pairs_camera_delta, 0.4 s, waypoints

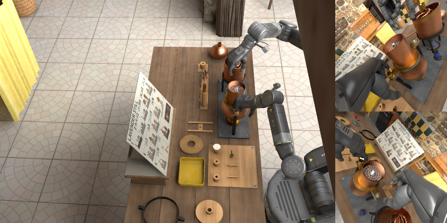R 336 -195 1946, 5 66 75, -91 35 -24, 27, tips 15 18 125, 15 76 125, 7 43 75, -10 40 66, -21 39 60. L 353 -5 1887, -9 58 81, 82 50 -28, 49, tips 15 -3 125, 13 -92 125, 6 -44 74, -10 -41 66, -22 -39 59. Base. Camera 1636, -5 -66 -75

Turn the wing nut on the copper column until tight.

R: position x=+1 y=+0 z=+0 rotation rx=+0.1 ry=+0.1 rz=+0.1 grip=-1 thumb thumb_x=+0 thumb_y=-1 thumb_z=+0 index index_x=+0 index_y=+0 index_z=+0 middle middle_x=+0 middle_y=+0 middle_z=+0 ring ring_x=+0 ring_y=-1 ring_z=+0 little little_x=+0 little_y=+0 little_z=+0 | L: position x=+27 y=+13 z=-13 rotation rx=+0.1 ry=+0.2 rz=+0.2 grip=+1 thumb thumb_x=+0 thumb_y=+0 thumb_z=+0 index index_x=+2 index_y=+0 index_z=+1 middle middle_x=+0 middle_y=+0 middle_z=-1 ring ring_x=+0 ring_y=+0 ring_z=+0 little little_x=+0 little_y=+0 little_z=+0 | base forward=+0 left=+0 turn_left=+0.0
